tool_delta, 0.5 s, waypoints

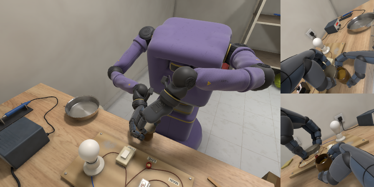R 36 487 370, 56 39 -74, -80 0 -60, 38, tips 17 12 106, 26 66 106, 7 66 106. L 43 420 350, 0 100 1, 87 -1 49, 36, tips 17 -13 106, 26 -65 107, 7 -65 107. Camera 1329, 2 62 78, 100 -3 0

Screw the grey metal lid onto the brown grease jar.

R514469570498500501485t503539486i500472489m500484495 L486525501500500421486t501488498i500509498m500505499
